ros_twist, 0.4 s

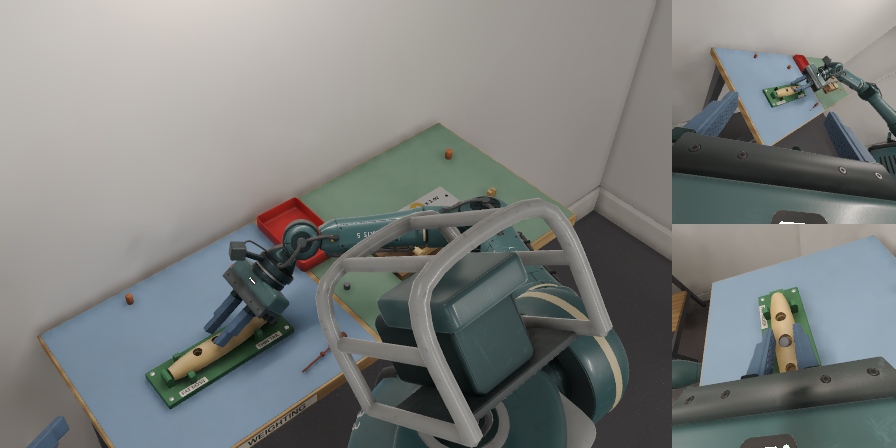R 505 41 60, 4 83 -56, 100 -5 0, 23. L 389 376 247, 54 -76 -38, -63 -65 41, 110. Base. Camera -238 386 1087, 56 -45 -70, -63 -78 0

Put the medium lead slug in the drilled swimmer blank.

right_twist: {linear: {x: -0.012, y: -0.072, z: 0.028}, angular: {x: -0.04, y: 0.02, z: -0.12}}
right_gripper: {position: 0.040}
left_twist: {linear: {x: 0.000, y: 0.000, z: 0.000}, angular: {x: 0.00, y: 0.00, z: 0.00}}
left_gripper: {position: 0.110}
cmd_vel: {linear: {x: 0.000, y: 0.000}, angular: {z: 0.000}}
